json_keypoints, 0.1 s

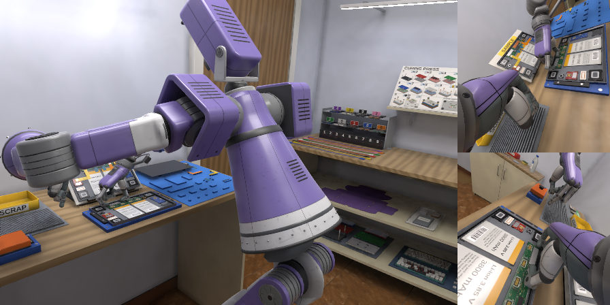R 485 170 812, -9 0 -100, 2 100 0, 27, tips 15 18 106, 16 77 107, 7 43 67, -10 41 59. L 468 356 876, 0 0 -100, -70 71 -1, 0, tips 21 -44 80, 17 -48 124, 7 -43 74, -10 -40 66. Base. Camera -536 728 1316, 64 -72 -25, -74 -67 5
{"right": {"points": [495.3, 169.6, 931.8, 484.3, 146.5, 812.3, 485.3, 193.2, 812.3], "thumb": [15.4, 18.1, 106.4], "index": [16.1, 76.6, 107.3], "middle": [6.6, 43.1, 67.4], "ring": [-9.8, 40.6, 59.4]}, "left": {"points": [467.3, 355.9, 996.4, 460.8, 362.7, 876.3, 474.9, 348.4, 876.4], "thumb": [20.9, -44.0, 80.3], "index": [17.2, -47.8, 124.2], "middle": [6.6, -43.3, 73.9], "ring": [-9.7, -39.9, 66.1]}, "base": [0.0, 0.0, 0.000]}

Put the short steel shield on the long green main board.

{"right": {"points": [494.2, 168.6, 931.8, 483.3, 144.4, 812.3, 484.4, 193.3, 812.3], "thumb": [16.6, 14.9, 106.4], "index": [15.5, 76.5, 107.3], "middle": [6.5, 43.0, 67.5], "ring": [-9.8, 40.1, 59.3]}, "left": {"points": [467.2, 355.7, 996.7, 460.7, 362.5, 876.6, 474.8, 348.3, 876.7], "thumb": [21.8, -44.3, 80.4], "index": [16.9, -47.9, 124.2], "middle": [6.6, -43.3, 73.8], "ring": [-9.4, -40.6, 66.3]}, "base": [0.0, -0.1, 0.000]}
